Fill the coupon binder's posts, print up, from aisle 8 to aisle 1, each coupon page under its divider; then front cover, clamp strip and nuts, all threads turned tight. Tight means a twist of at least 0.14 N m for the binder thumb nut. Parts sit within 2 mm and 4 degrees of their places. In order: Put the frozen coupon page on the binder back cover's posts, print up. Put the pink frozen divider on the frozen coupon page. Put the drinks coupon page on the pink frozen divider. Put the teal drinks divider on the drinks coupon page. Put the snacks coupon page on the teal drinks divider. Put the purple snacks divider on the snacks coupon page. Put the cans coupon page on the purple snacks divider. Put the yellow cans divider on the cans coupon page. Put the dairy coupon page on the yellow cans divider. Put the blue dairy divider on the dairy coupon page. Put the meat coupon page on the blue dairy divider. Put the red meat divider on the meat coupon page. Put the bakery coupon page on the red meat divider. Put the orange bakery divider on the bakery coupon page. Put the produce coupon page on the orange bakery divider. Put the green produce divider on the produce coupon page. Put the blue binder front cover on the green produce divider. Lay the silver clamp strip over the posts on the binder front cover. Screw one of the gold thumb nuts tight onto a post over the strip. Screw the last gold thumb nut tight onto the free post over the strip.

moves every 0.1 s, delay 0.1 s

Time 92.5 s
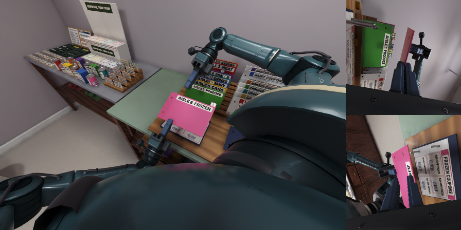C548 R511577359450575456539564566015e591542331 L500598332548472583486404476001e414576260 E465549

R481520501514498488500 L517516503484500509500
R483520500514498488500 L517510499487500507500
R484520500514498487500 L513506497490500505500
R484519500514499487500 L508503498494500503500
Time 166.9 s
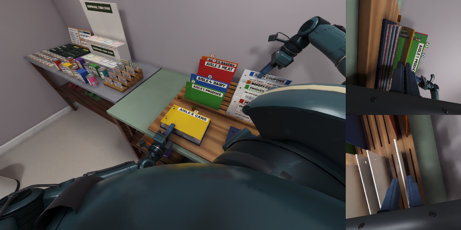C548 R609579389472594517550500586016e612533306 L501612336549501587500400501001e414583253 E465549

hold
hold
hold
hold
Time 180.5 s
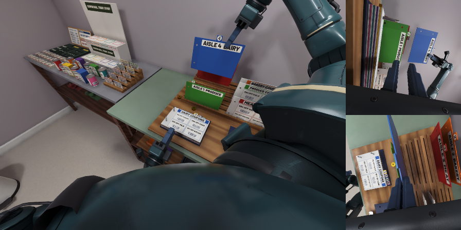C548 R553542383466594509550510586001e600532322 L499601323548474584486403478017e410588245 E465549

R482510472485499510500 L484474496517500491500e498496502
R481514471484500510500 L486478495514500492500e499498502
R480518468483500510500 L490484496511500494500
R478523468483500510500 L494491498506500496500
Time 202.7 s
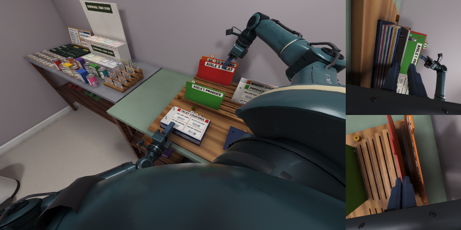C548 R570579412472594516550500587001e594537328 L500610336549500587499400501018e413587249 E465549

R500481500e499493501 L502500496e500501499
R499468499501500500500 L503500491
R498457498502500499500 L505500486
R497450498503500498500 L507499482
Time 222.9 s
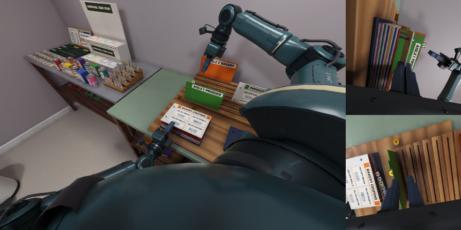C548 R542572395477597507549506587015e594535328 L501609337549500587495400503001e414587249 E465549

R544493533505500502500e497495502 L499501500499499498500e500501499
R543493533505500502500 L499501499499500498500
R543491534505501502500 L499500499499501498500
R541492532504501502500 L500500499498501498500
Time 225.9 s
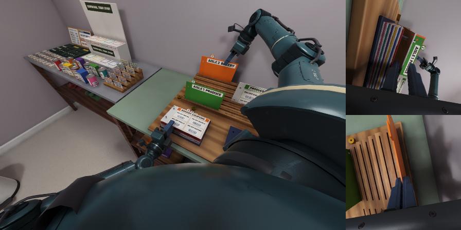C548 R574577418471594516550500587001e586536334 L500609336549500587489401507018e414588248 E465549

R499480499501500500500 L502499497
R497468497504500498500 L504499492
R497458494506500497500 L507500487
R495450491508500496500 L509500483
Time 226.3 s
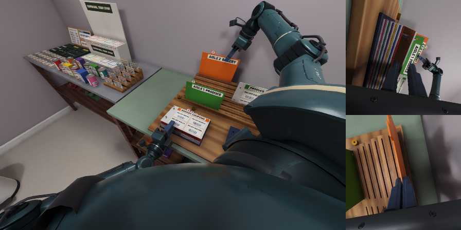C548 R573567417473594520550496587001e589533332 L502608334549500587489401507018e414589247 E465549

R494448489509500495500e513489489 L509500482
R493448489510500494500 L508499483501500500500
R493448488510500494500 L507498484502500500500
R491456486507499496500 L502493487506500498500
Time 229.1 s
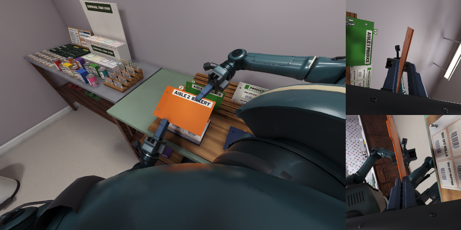C548 R522575337430547446525587543001e609534310 L495588325543450575475413457017e412589245 E465549

hold
L500500500
hold
L500500500500500500482
hold
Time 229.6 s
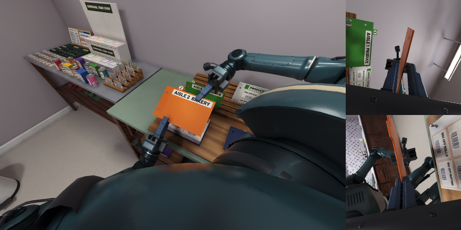C548 R522575338430547447525586543001e609534310 L495587326543450575475413457016e412589245 E465549

hold
hold
hold
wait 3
R500500500500500500514
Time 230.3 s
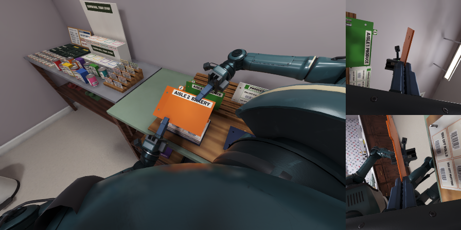C548 R522575338430547447525586544001e609534310 L495587326543450575474413457001e412589245 E465549

hold
hold
hold
R501499501
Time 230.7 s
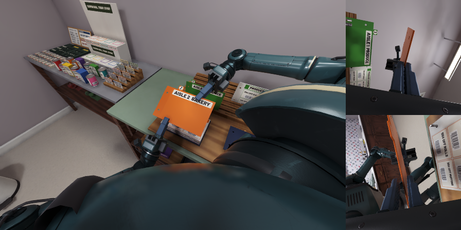C548 R522575338430547447525586544015e609534310 L495587326543450575475413457001e412589245 E465549

R502497503
R506492511
R513484522
R513482529501500499500
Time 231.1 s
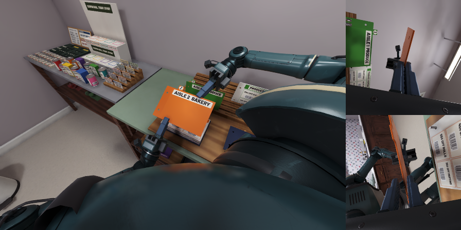C548 R525571342430547447525586544015e608534312 L495587326543450575475413457001e412589245 E465549

R506487531503499497500
R492498527506497494500 L502504502498500501500
R478509522510496490500 L504510505495500503500
R469517518512495488500 L507516509491499505500
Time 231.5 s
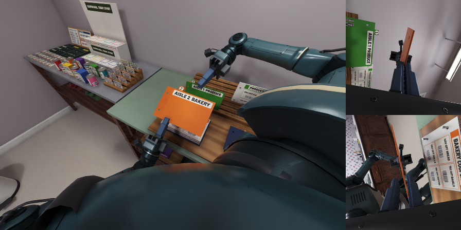C548 R523569354436558449531580552015e602535320 L496589327544454577476411460001e413589245 E465549

R467520516513495488500 L509523512488499507500e503500502
R468521513513495487500 L512527512485500508500
R473521509514496487500 L513526511484500509500
R477521505514498487500 L514522507484500509500
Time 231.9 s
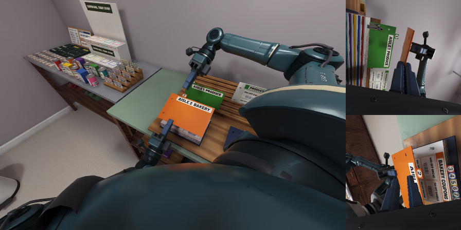C548 R510578359453577457540562568015e591537331 L501600332548476584488403479001e415590246 E465549

R481521501514499487500e485497511 L516516502484500508500e505503500
R483520500514499488500e486496510 L516510499486500507500e503499504
R484519500515498488500 L513505497490500506500e501494509
R484519499514498487500 L508503498494500504500e500493508
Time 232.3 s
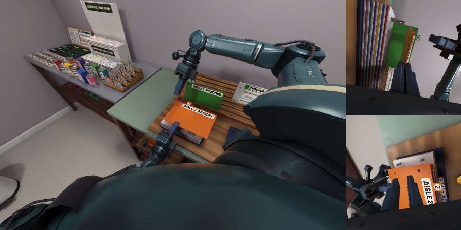C548 R502587360469591474547538579015e584536336 L507604332549498587498400498001e416590247 E465549

R484519500514498488500 Le500496504
R486516500512499490500 L500500500
R490511500509499492500
R494506500506500495500
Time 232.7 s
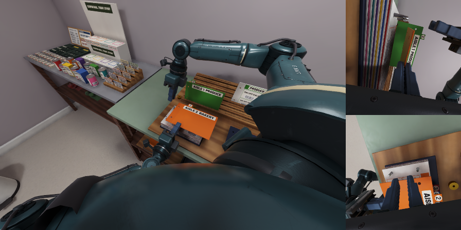C548 R496593360484598490549517585015e576536340 L508605332549500587500400500001e416589248 E465549

hold
hold
hold
R508497500 L496500502e497497502
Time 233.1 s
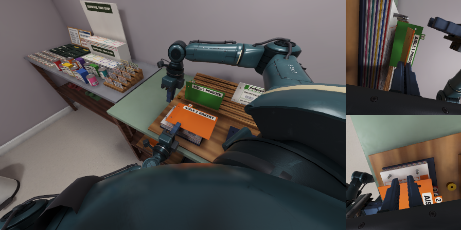C548 R495594360485599493550514586015e575536340 L507605332549500587500400500001e416589248 E465549

R518493501501500501500 L493500504e494493505
R531488503502500502500 L489501507e492489507
R540484505503500502500 L486501508e492490504
R545482505503500502500 L487503507e494495500
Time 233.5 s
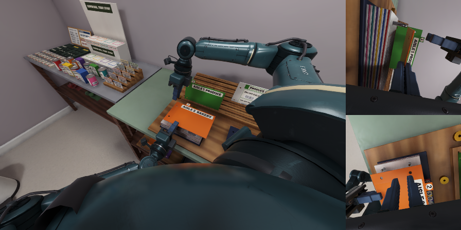C548 R507589361483598495550512586015e586535334 L503605334549500587500400500001e413585250 E465549

R547481505503500502500 L492505504
R548481505503500502500 L497506502
R548481505503500502500 L499506501
R547483505503500502500 L500506500500501499500
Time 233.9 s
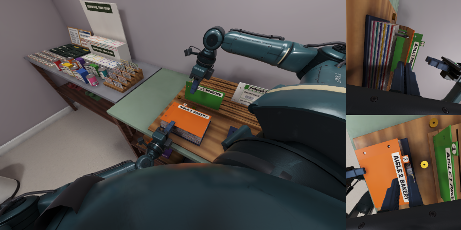C548 R527581363480598500549510586015e601534321 L501607336549500587500400500001e413586250 E465549

R548485505503500501500 L500505499499501498500
R549489505503500501500 L500502500499501497500
R550493506504500502500 L501500501499500497500
R550496506504500502500e516505468 L500500501498499497500
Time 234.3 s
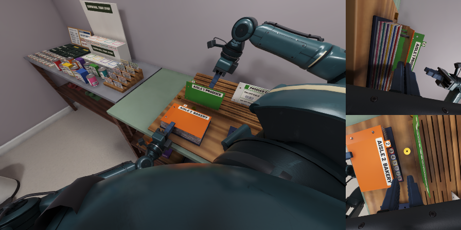C548 R548576366478597505549507587015e611535307 L501609336550500586496400502001e413587249 E465549

R551498505503501502500e514507469 L499500501499498498500
R551500505503501502500e511506474 L498500500499499499500
R551500506504500501500e510503474 L499499499500500499500
R551499506504500501500e508503477 L500499499500501499500
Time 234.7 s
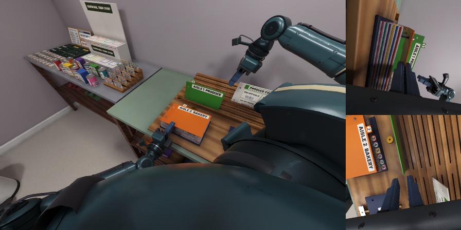C548 R570575368475596510550504587015e616537295 L501609336549500587494400503001e413587249 E465549

R551499505504500502500e506504480 L501500499499501498500
R549499505503501502500e504503486 L501500500
R547499505503501501500e503502489 L500500501499500498500
R537500504503500500500e501503495 L500499501
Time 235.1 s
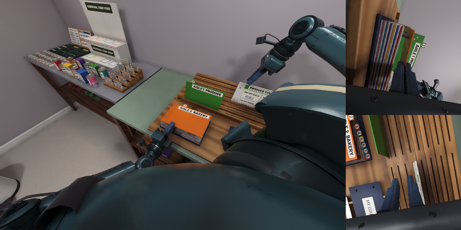C548 R591574370472595515550501587015e618538289 L501608336550500587492400505001e413587248 E465549

R525500503502500500500
R512500502
hold
R500499500500500500500 L499500500500499500500
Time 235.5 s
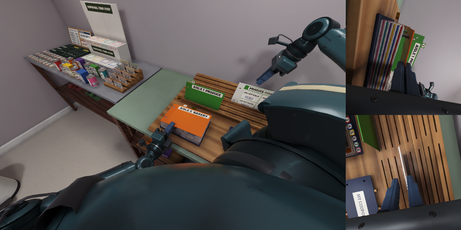C548 R598575371472595516550500587015e618540288 L501609336550500587491400505001e413587248 E465549

hold
hold
R500503500
R500507500
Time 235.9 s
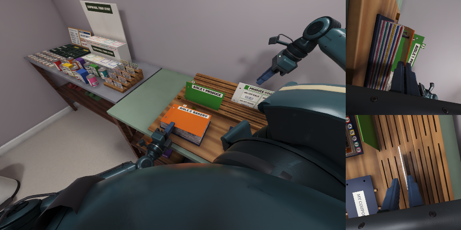C548 R598576371472595516550500587015e618540288 L501609336550500587491400505001e413588248 E465549

R500512500
R500516501
R500519501
R500518500
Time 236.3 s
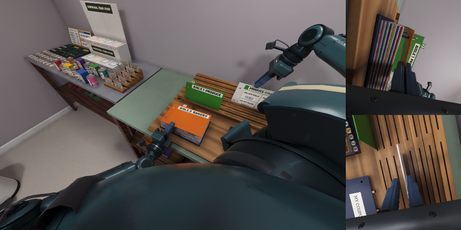C548 R598582371472595516550500587015e618540287 L501609336550500587492400505001e413588248 E465549

R500514500500500501500
R500509500
hold
R500501500
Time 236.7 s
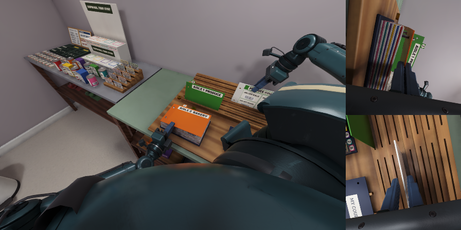C548 R598586371471594516550500587015e618540286 L501609336550500587492400505001e413588248 E465549

hold
hold
R500500500500500500484 L500500500500500499510
hold
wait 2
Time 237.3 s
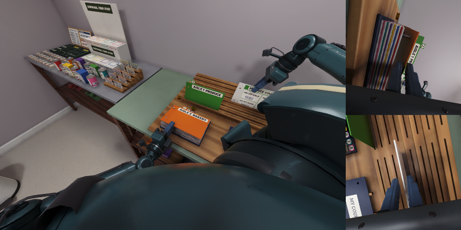C548 R598586371471594516550500587015e619540286 L501609336550500587491401505012e413588248 E465549

hold
hold
hold
hold
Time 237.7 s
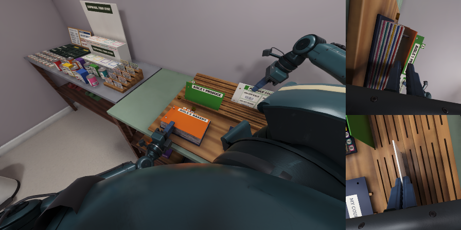C548 R598586371471594516550500587001e619540286 L501609336550500587491401505012e413588248 E465549

hold
R500499500
R500494500 L501500499
R500486500 L503500496
R499474499501500499500 L505500491
R498463497503500498500 L507500486
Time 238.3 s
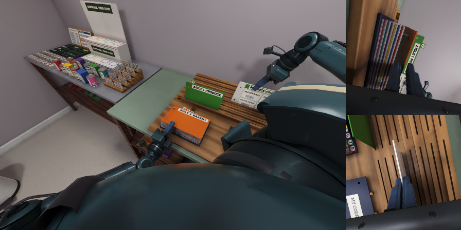C548 R598582371471594516550500587001e619540287 L502609335550500587491401505012e414588247 E465549

R497453495505500497500e501500496 L509499482
R496448493507500496500e501500497 L510499481
R495447492507500495500e500498501 L509499482501500500500
R495447492507500495500e499497505 L505496484503500499500
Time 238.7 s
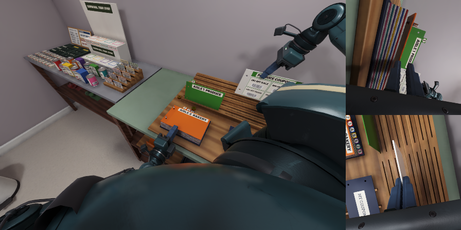C548 R597561369476594524550490586001e619538286 L505608327550500587491401505011e413590245 E465549

R490454493e499494506 L499491488507500498500
R482465492500499500500e498486507 L490485493512499496500
R471480492494499504500e498482508 L484479497516499494500
R462493492489500507500e496481513 L482477498518499493500
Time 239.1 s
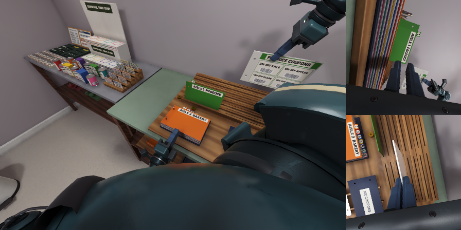C548 R591544365478594528549486586001e618533289 L503603323548487587487401492011e412592241 E465549

R457501493485500509500e495486515 L481477497519499494500
R455504492483500510500 L481477497519499494500
R455505492483500511500 L483479497517500494500
R455508491484500511500 L487483497513500495500
